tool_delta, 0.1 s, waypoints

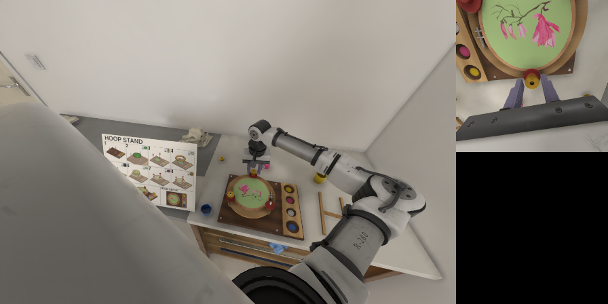R 119 540 454, 2 100 0, -100 2 9, 35. Base. Camera 645, 0 68 73, 100 0 0

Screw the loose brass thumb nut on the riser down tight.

R501500500500499463500 B501500500
